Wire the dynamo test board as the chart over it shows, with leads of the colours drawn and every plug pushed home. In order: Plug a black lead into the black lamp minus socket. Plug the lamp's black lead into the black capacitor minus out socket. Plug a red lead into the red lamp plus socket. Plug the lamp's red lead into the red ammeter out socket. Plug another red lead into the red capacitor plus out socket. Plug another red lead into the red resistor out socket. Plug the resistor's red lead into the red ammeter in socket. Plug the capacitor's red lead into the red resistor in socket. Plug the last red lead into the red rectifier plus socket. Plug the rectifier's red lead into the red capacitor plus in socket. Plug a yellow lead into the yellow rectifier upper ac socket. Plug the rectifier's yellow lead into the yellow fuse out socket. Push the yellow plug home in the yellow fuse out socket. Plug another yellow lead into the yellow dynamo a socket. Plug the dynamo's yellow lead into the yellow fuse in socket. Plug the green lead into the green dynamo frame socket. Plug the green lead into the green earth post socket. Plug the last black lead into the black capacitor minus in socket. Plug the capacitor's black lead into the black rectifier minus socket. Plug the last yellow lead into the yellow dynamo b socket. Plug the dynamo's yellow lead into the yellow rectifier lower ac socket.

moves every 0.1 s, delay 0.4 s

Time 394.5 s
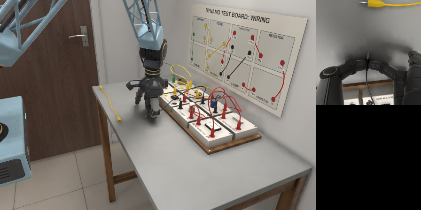C527 R493618468495600506470493595003t500484658i530609669m500511660r470611667e470468386

hold
Ri500496502
hold
hold
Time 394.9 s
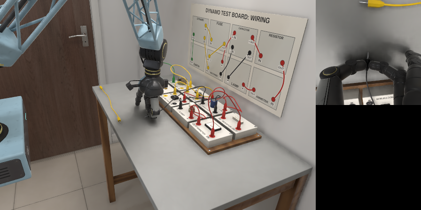C527 R493618468495600506470493595003t500484658i530603673m500511660r470602673e470468386

R500487500
R500472500i500498501r500500501
R500458500
R500453500500498500500
R501460500500493499500
